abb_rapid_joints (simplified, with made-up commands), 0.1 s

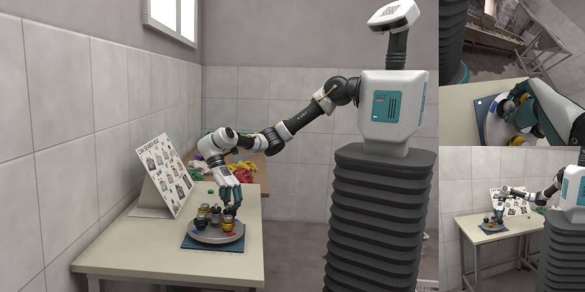R joints 17 45 86 80 -93 -70, 428 -401 949, 0 0 -100, 29 96 0, 25, tips 15 28 124, 24 68 125, 6 69 125, -10 40 65, -21 39 59. Torso joints 450. Base. Camera 1339 199 1379, -80 -57 -20, -58 81 2
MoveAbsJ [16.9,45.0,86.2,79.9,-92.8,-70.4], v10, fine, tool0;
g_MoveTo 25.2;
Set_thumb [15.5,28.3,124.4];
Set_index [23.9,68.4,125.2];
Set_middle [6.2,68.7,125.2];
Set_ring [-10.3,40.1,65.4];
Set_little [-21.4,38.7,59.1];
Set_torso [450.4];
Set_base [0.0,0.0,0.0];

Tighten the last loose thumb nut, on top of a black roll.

MoveAbsJ [11.0,48.0,91.8,79.7,-82.8,-58.4], v300, fine, tool0;
g_MoveTo 8.1;
Set_thumb [15.9,38.2,121.5];
Set_index [22.9,64.4,124.3];
Set_middle [6.2,64.6,123.7];
Set_ring [-10.3,40.1,62.9];
Set_little [-20.7,38.7,56.7];
Set_base [0.0,-0.1,0.0];
